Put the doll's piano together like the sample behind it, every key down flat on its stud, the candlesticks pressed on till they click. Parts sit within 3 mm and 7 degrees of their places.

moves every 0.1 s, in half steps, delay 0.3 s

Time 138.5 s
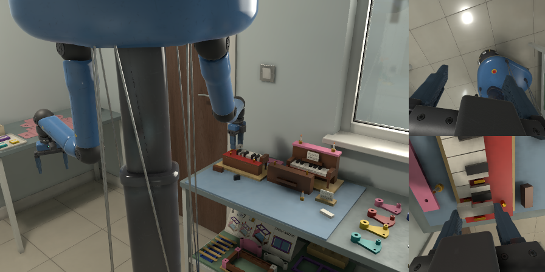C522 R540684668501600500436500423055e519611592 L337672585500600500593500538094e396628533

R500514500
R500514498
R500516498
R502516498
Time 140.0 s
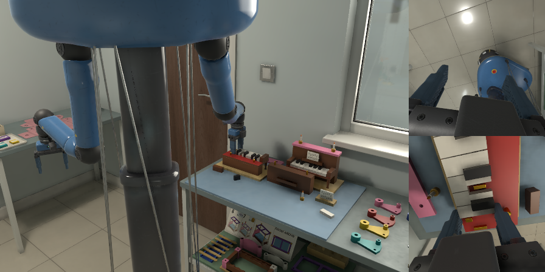C522 R541691667501600500436500423059e520610594 L337672585500600500593500538094e396628533

R500492500
R500478500
R499464494500502500500
R498456486500504500500
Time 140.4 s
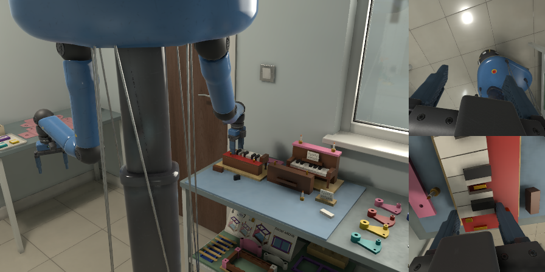C522 R541691668501600500436500423062e520610593 L337672585500600500593500538094e396628533

R498454472500508500500
R498458452500514500500
R497470428500522500478
R494490408500530502500
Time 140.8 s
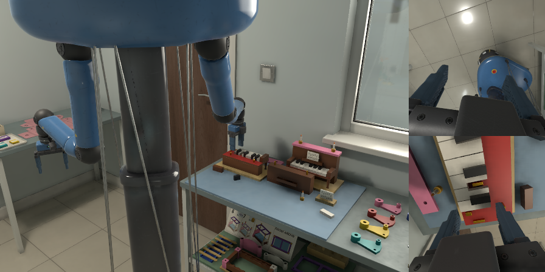C522 R540683666501600500434501425062e518614588 L337672585500600500593500538094e396628533

R492516392498534502500
R491542388498534500500
R493556398498532500500
R495560416500526500500
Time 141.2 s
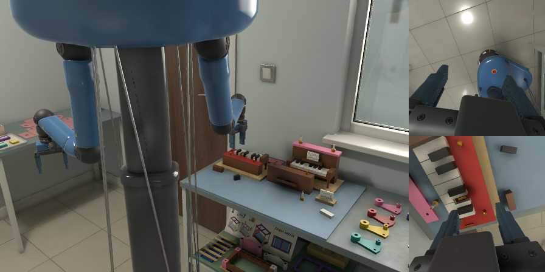C522 R539678649500600501421501438049e514623569 L337672585500600500593500538094e396628533

R496558440500520500500
R497558462500512500500
R497550480498506500500
R499536492 L500500500
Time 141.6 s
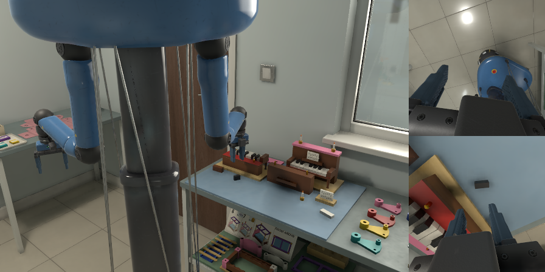C522 R537690628500600500410500457040e509627552 L337672585500600500593500538094e396628533

R500518500
R500506500
hold
hold
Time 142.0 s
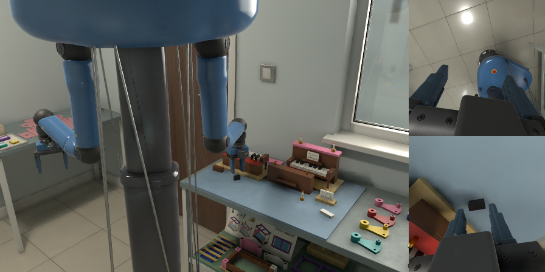C522 R537700624500600500408500461040e509627551 L337672585500600500593500538094e396628533

R500504500
R500510502
R502516502
R500520500
R500518498
